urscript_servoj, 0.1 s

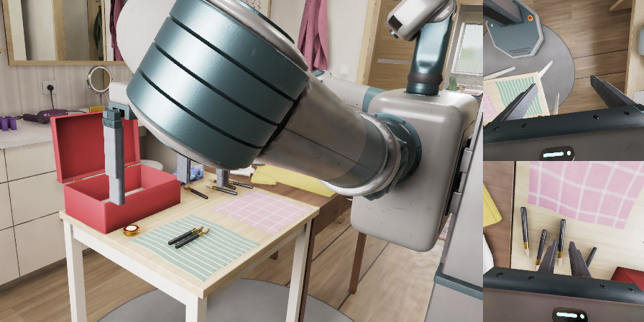R joints 98 26 -115 80 -78 70 -136, 691 -174 41, -1 0 -100, -9 100 0, 27. L joints 16 109 7 129 119 -97 38, 338 467 304, 1 0 -100, 1 100 0, 128. Torso joints 645. Base. Camera -111 859 534, 55 -78 -30, -80 -59 7
servoj([1.7042, 0.4607, -2.0060, 1.3913, -1.3649, 1.2288, -2.3689]) # right
rq_move(202) # right
servoj([0.2820, 1.9008, 0.1244, 2.2438, 2.0708, -1.6845, 0.6633]) # left
rq_move(0) # left
set_torso([0.645])
set_base([0.000, 0.000, 0.0000])

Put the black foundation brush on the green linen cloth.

servoj([1.6701, 0.4578, -2.0137, 1.3724, -1.3907, 1.2052, -2.3939]) # right
rq_move(201) # right
servoj([0.2830, 1.9002, 0.1235, 2.2439, 2.0704, -1.6853, 0.6633]) # left
